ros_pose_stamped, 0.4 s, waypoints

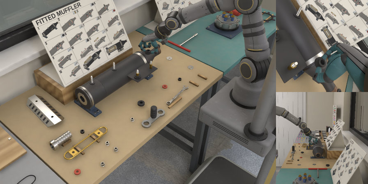R 524 109 952, 1 0 -100, 95 30 1, 15, tips 14 20 91, 14 57 91, 5 38 53. Base. Camera -304 1087 1828, 51 -56 -66, -74 -67 0
pose: {position: {x: 0.5245, y: 0.1095, z: 0.9524}, orientation: {x: 0.591, y: 0.806, z: 0.004, w: 0.002}}
gripper: {position: 0.0148}
thumb: {thumb_x: 0.0136, thumb_y: 0.0199, thumb_z: 0.0908}
index: {index_x: 0.0144, index_y: 0.0566, index_z: 0.0912}
middle: {middle_x: 0.0053, middle_y: 0.0381, middle_z: 0.0527}
base: {forward: 0.0000, left: 0.0000, turn_left: 0.000}

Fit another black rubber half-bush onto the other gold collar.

pose: {position: {x: 0.4794, y: 0.1422, z: 0.9522}, orientation: {x: 0.574, y: 0.819, z: 0.000, w: -0.002}}
gripper: {position: 0.0000}
thumb: {thumb_x: 0.0135, thumb_y: 0.0229, thumb_z: 0.0895}
index: {index_x: 0.0154, index_y: 0.0508, index_z: 0.0892}
middle: {middle_x: 0.0053, middle_y: 0.0380, middle_z: 0.0532}
base: {forward: 0.0000, left: -0.0003, turn_left: 0.000}
